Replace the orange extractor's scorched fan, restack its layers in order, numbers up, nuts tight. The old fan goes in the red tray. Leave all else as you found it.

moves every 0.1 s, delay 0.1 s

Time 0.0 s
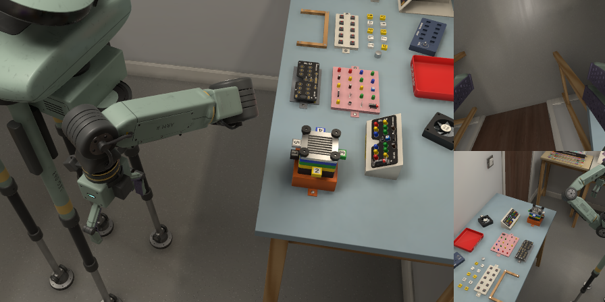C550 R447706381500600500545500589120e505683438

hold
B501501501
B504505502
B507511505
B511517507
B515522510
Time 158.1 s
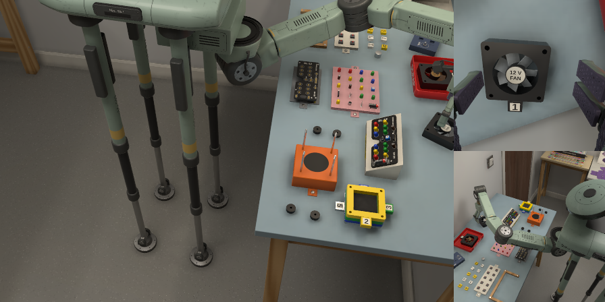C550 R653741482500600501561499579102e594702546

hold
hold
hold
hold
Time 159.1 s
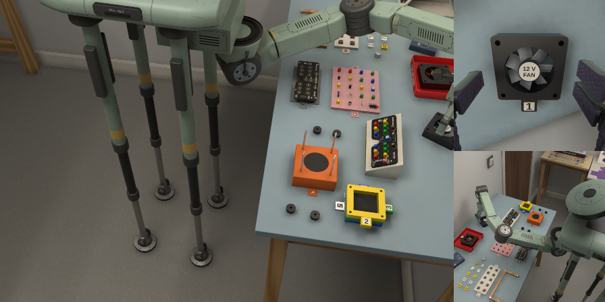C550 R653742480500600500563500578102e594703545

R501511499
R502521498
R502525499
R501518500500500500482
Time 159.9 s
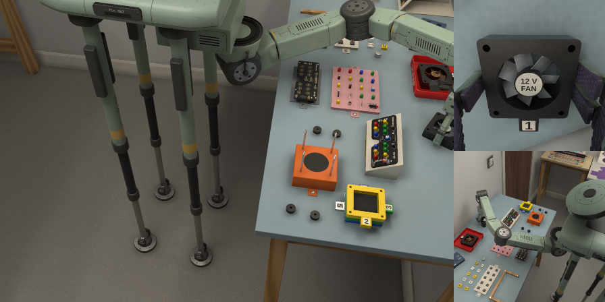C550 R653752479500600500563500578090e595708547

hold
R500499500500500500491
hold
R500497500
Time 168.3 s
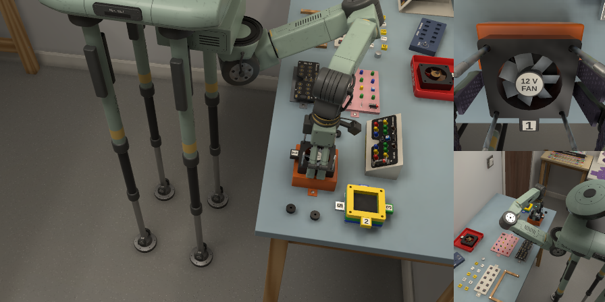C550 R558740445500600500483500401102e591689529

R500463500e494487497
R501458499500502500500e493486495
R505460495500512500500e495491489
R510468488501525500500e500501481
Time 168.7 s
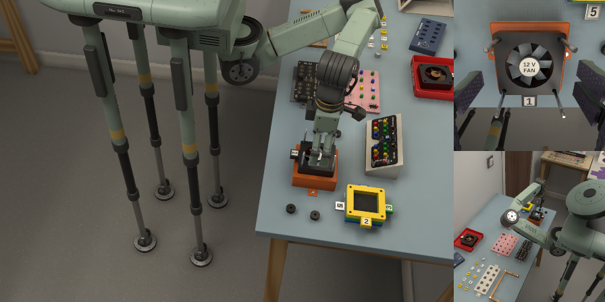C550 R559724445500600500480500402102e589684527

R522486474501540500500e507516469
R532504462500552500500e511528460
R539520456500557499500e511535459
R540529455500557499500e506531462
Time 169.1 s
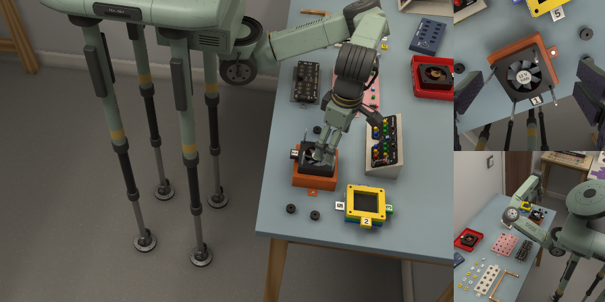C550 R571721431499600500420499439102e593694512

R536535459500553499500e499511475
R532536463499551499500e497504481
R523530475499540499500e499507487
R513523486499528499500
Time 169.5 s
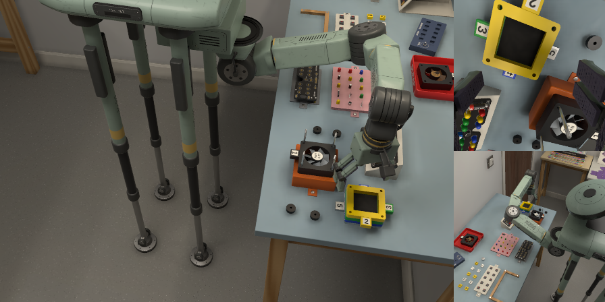C550 R583733418499600501400499498102e592698503

R506514494499515499500
hold
hold
hold
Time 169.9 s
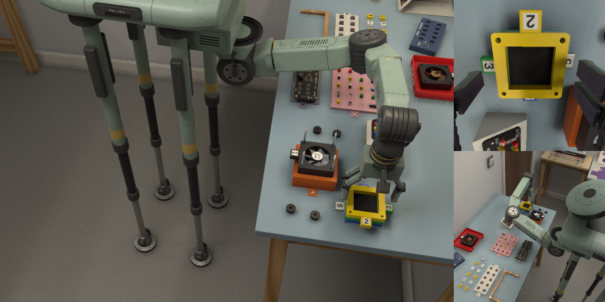C550 R585738415500600500401500517102e593701502

R500508499
R500516499
R500518500
R500514500499500500482
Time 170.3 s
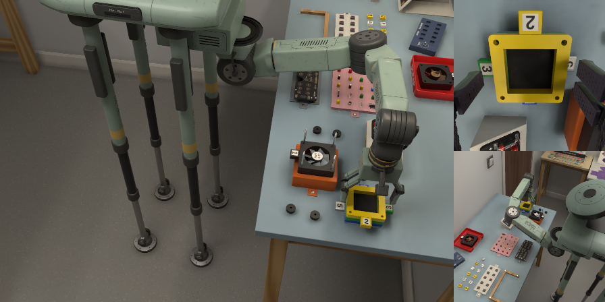C550 R585742415500600500401500517102e594703502

R499508500
R500503500
hold
hold
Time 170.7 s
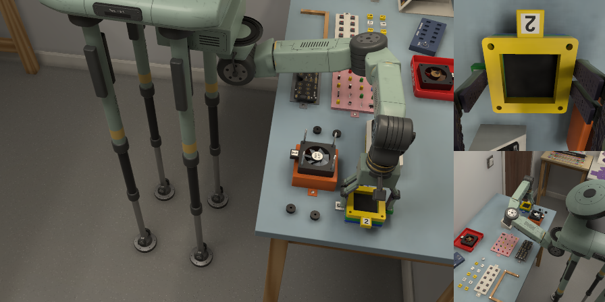C550 R585745415500600500401500517090e594704503

hold
R500500500500500500492
R500500500500500500492
R500498500
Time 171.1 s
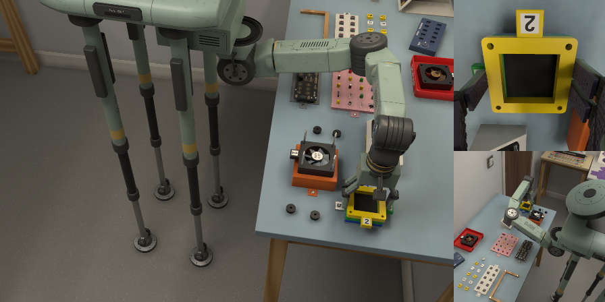C550 R585745415500600500401500517089e594704503

R500486500
R500472500
R499460500
R498455502
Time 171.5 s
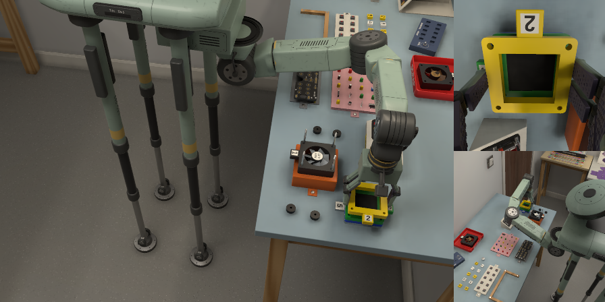C550 R585737415500600499401500517089e592699502

R491453510
R482457521
R470467535
R460479546
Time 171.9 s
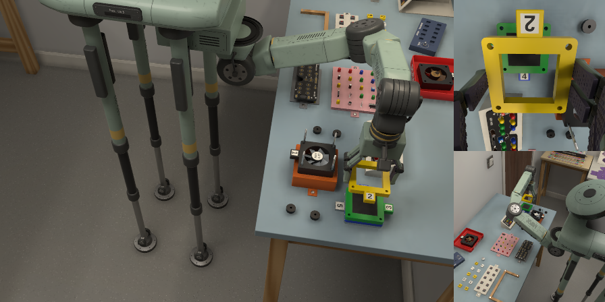C550 R580719421501600499401501517089e590690507

R456493551e505497535
R457503549
R467512538
R479517525
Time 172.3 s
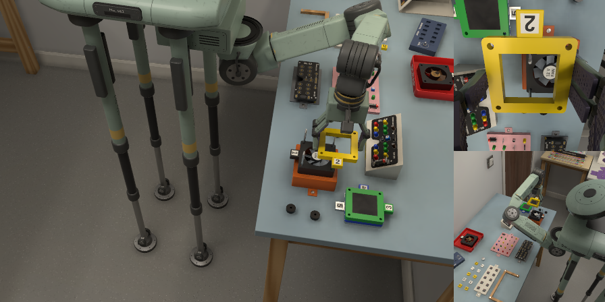C550 R562716441502600499401502517089e592689521

R490513511
hold
R499501500501500501500
R500500500
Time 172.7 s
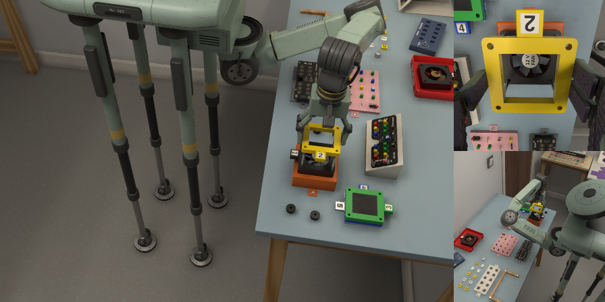C550 R559720445500600500401500517089e592691523

hold
R500502500
R499504500
R499506500
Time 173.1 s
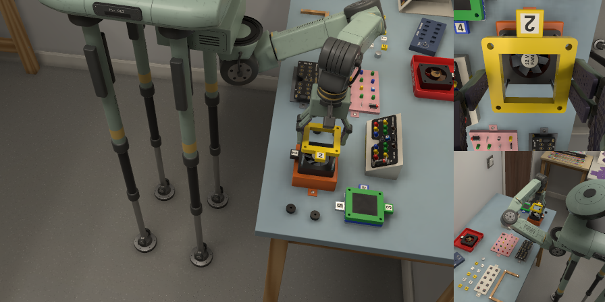C550 R559721445500600500401500517089e593691523

R500506500
R500506500
R500505500
R500505500
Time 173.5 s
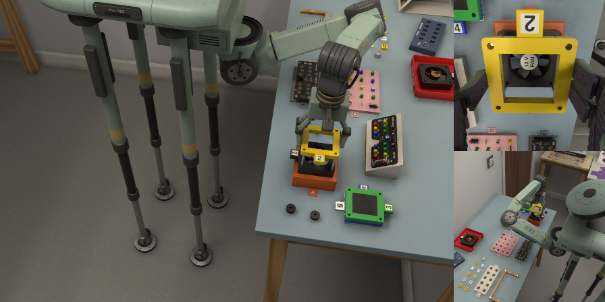C550 R558723445500600500401500517089e593692523

R500506500
R500505500
hold
hold
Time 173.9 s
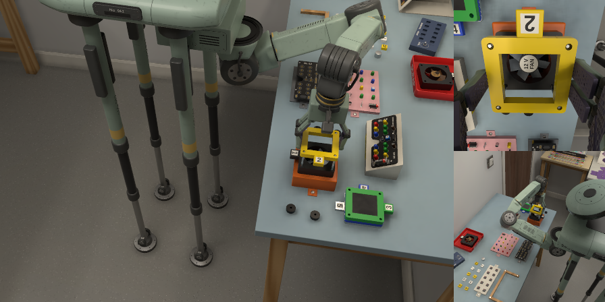C550 R558725445499600499401499517089e593693524

R501502501
hold
R501501501
R500501501
R500501500
R501501499
R500502499
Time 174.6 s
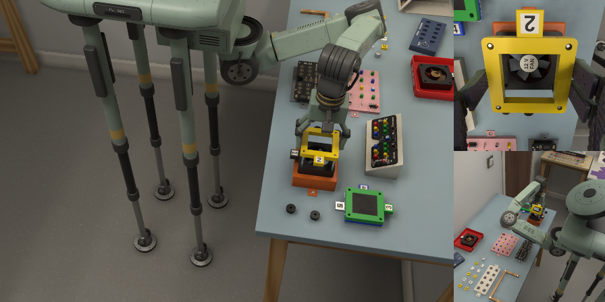C550 R559725445499600500401499517089e593693524

hold
hold
R500500501
hold
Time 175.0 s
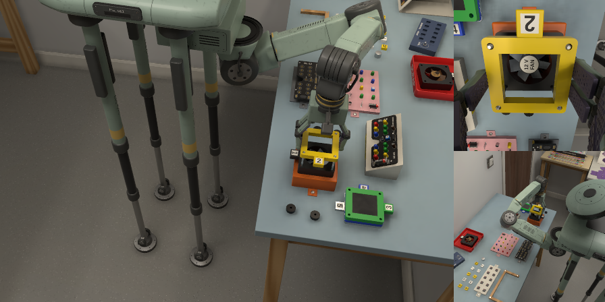C550 R558725445500600500401500517089e593693523

hold
hold
R500511500
R500521500
R500524500
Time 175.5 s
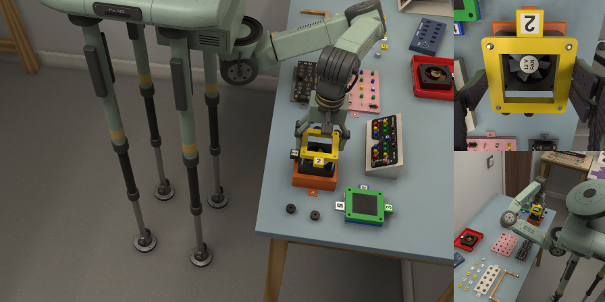C550 R558728445500600500401500517089e594695524

R500520500
R500512500
hold
hold
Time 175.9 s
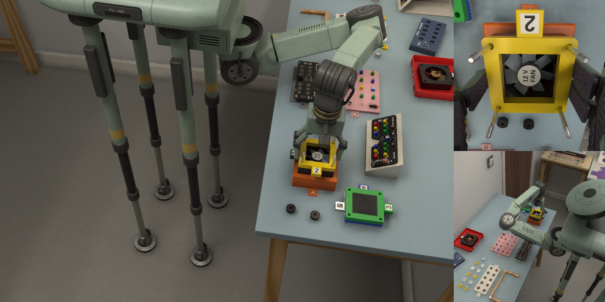C550 R558735445500600500401500517089e595697524

R500501500500500500513
hold
hold
hold
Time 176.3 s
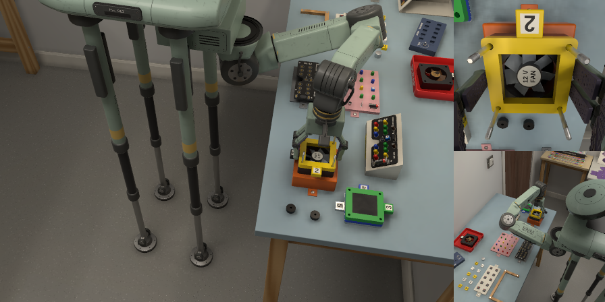C550 R558735445500600500401500517100e595697524

hold
R501497500
R500487500
R500476500500499500500
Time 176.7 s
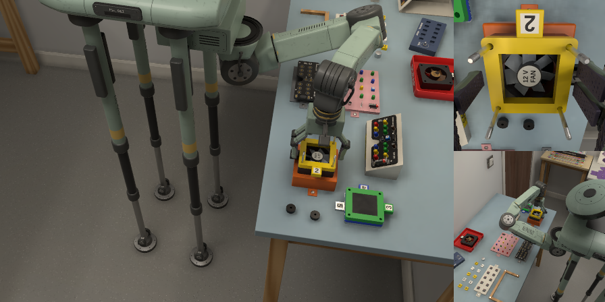C550 R559734445500600500401500517102e595696524

R500466499500496500500
R503463497500491500500
R511470486500476500500
R522482475500460500500e488476489
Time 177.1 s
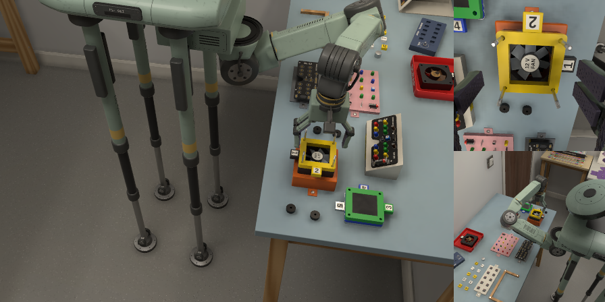C550 R559721444500600500400500507102e591687523

R532497464500449500500e489481483
R537510459500445500500e496498474
R537522457500445499500e500507470
R535530459499448499500e500507472
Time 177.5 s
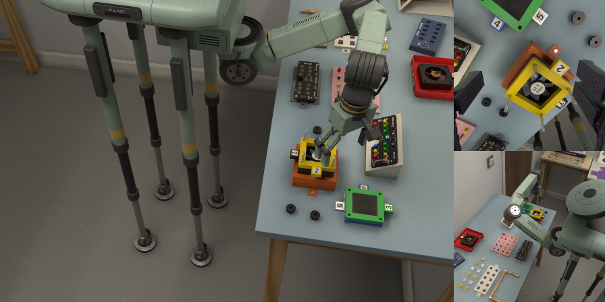C550 R575722427499600501427500431102e588684513

R531537464499451499500e500508477
R524539473499458499500e506522480
R515537483499470499500e508524488
R506530493499485499500e507517497
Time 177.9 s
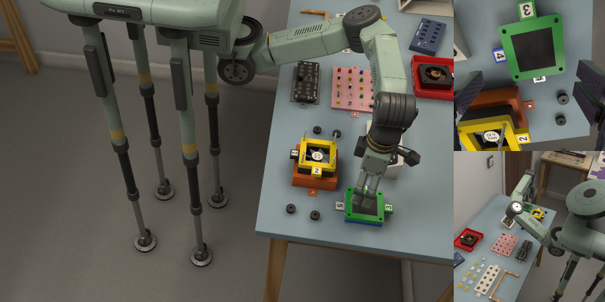C550 R584735416499600501476500403102e590691504

R501516499
hold
R500502500500500500500
hold
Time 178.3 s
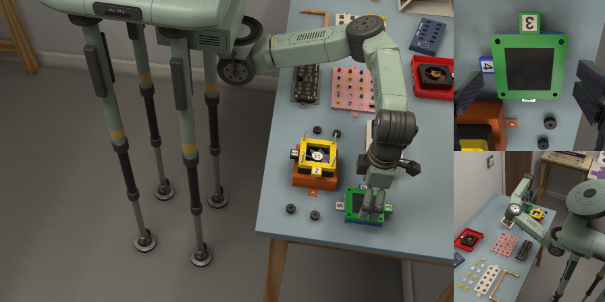C550 R585741415500600500483500401102e591693504

R499501500
R500508500
R500516500
R500518500
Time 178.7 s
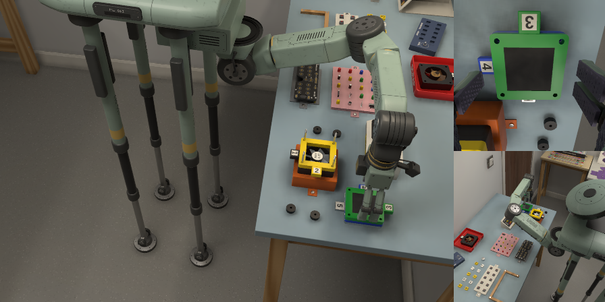C550 R585743415500600500483500401102e592694505

R500514500500500500482
R500508501
hold
hold
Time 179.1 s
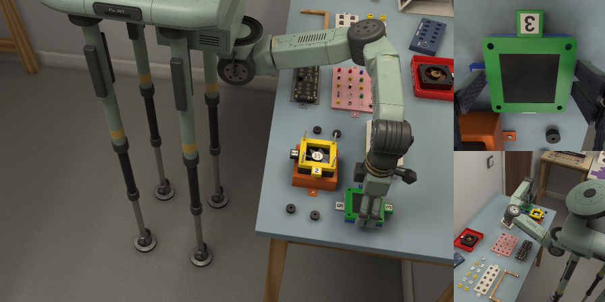C550 R585748415500600500483500401092e592696505

hold
hold
R500499499500500500492
hold
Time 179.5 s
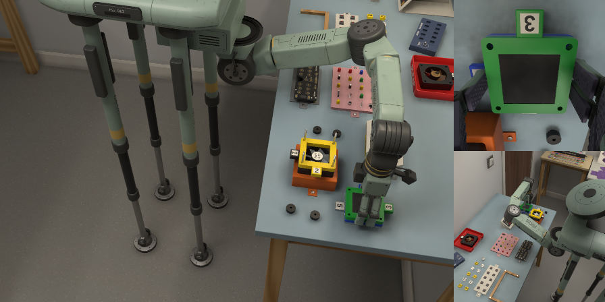C550 R585748415500600500483500401089e592696505

R500498500
R500489501
R500476500
R500465500
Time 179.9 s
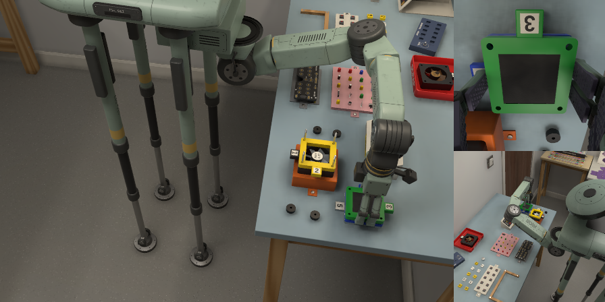C550 R585745415500600500483500401089e591694505

R499459500
R498455502
R494454506
R484456518
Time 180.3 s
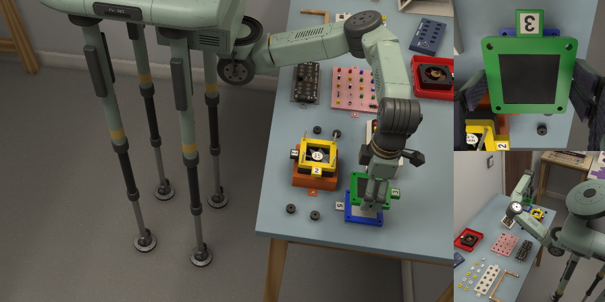C550 R585728416500600500483500401089e587686504

R474462530
R465475540e501491531
R462489544e508506530
R462502545e509509532
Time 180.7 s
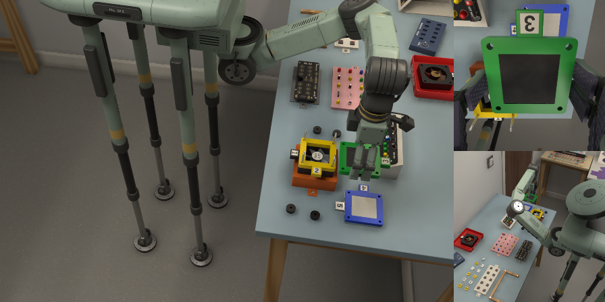C550 R573714429501600499483499401089e587681516

R464511543e506506532
R473516531
R483518518
R493513508
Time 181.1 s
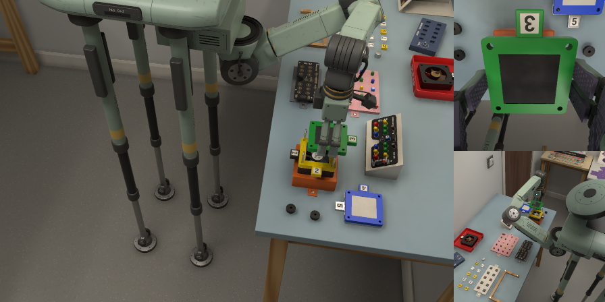C550 R560718444501600500483500401089e589683526

hold
hold
hold
hold
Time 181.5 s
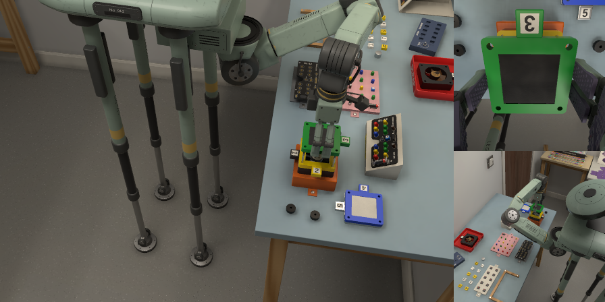C550 R559720445500600500483500401089e589684526

R500502500
R500504500
R500505500
R500505500
R500506500
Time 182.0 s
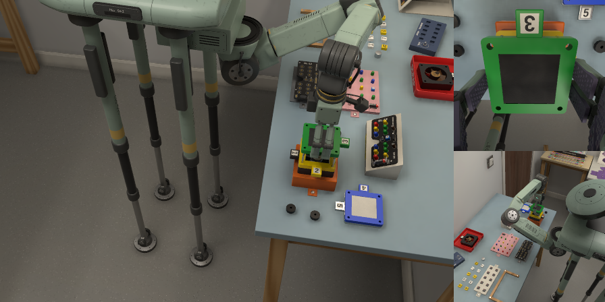C550 R558722445500600500483500401089e590685527

R500506500
R500506500
R500506500
R500505500
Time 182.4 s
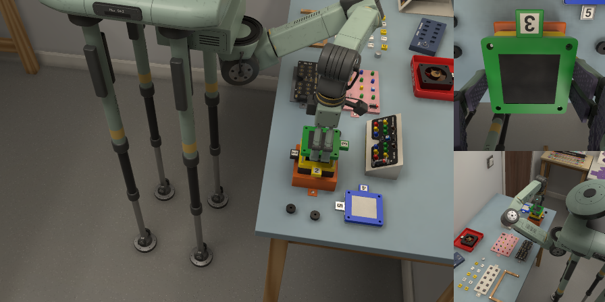C550 R559725445500600500483500401089e590686527

hold
hold
R500507500
R500515500
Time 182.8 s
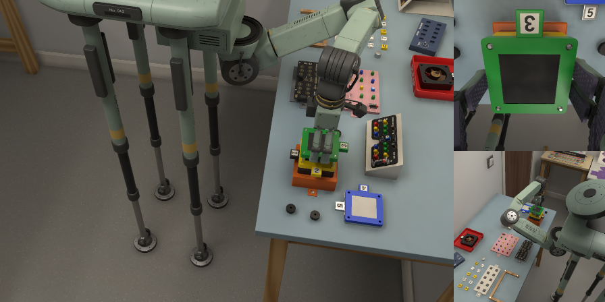C550 R559726445500600500483500401089e590686527

R500517500
R500514500
R499508500
hold
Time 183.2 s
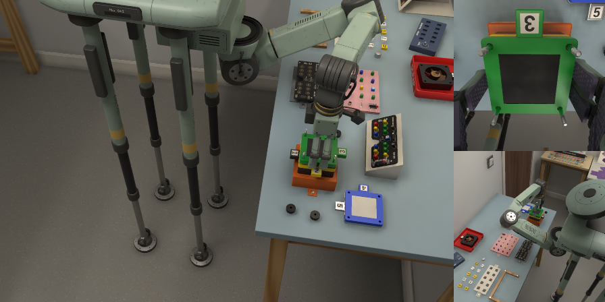C550 R559732445500600500483500401089e591688527

R500500500
hold
R500500500500500500513
hold
hold
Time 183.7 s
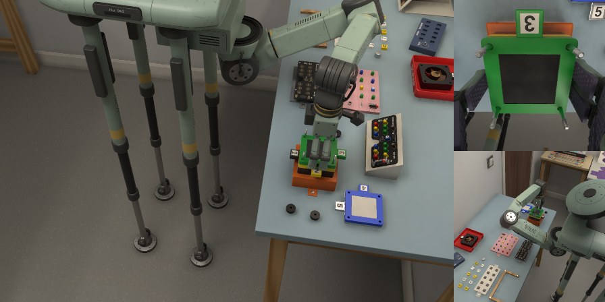C550 R558732445500600500483500401092e591688528

hold
hold
hold
R500498500
R500488500
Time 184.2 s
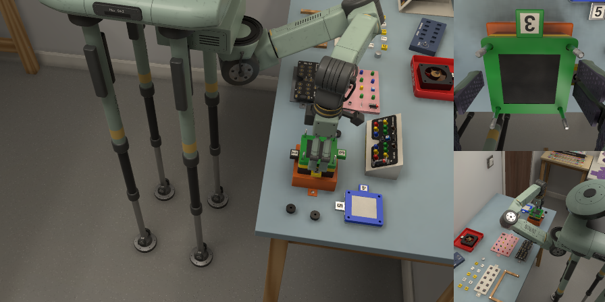C550 R558732445500600500483500401102e591688527

R500476500e497494498
R500469500500502500500
R502468497500507500500
R511479488500522500500
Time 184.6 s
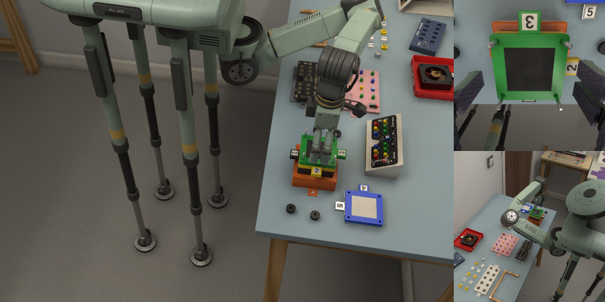C550 R559722445500600500481500402102e590685526

R520493477500537500500
R530510467500548500500
R534520461500552500500
R536529459500553500500e502514473
